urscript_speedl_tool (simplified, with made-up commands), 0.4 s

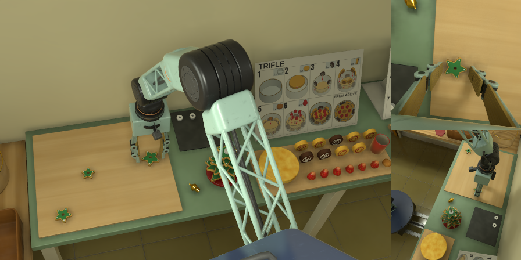R -52 1386 929, 0 100 0, -97 0 -23, 74. Base. Camera 1424, 6 80 60, 100 -8 0

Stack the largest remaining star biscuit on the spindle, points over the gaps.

speedl(in_tool([-0.002, 0.000, 0.009, 0.00, 0.00, 0.00]), a=5)
rq_move(148)
set_base([0.000, 0.000, 0.000])
